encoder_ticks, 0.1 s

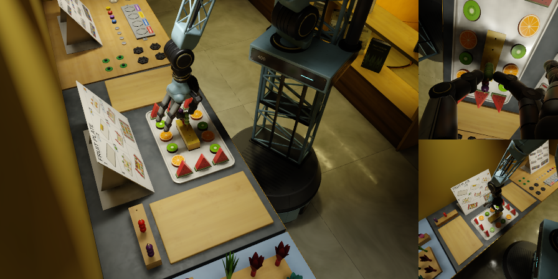R joints 15 28 -6 128 4 27 -6, 514 -174 155, -6 1 -100, 95 -32 -6, 16, tips 0 -21 176, 30 105 171, 0 19 178, -30 106 171. Torso joints 575. Base. Camera 1249 510 1129, -52 -41 -75, -61 79 0
2224,2370,1981,3502,2098,2359,1977,16,0,-21,176,30,105,171,0,19,178,-30,106,171,575,0,0,2048

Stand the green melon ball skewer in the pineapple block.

2225,2374,1982,3503,2099,2353,1976,2,0,-16,175,30,105,170,0,13,176,-30,106,171,575,0,0,2048
